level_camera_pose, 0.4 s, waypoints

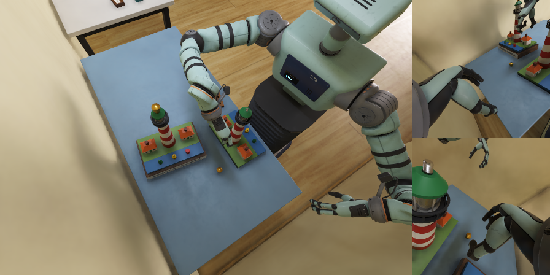R 92 612 263, 15 99 7, 43 0 -90, 34, tips 13 7 95, 13 71 95, 5 37 62. L 400 599 51, -17 90 40, 92 0 40, 59, tips 12 -4 104, 18 -76 105, 4 -75 105. Base. Camera 819, 4 92 39, 100 -5 0
R523653316515599507543500410034t500500500i500500500m500500500 L600650263483590540592500540059t500500500i500500500m500500500 B500500500

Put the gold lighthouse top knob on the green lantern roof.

R520675303504600502543500410033t500501497i500499498 B500500501
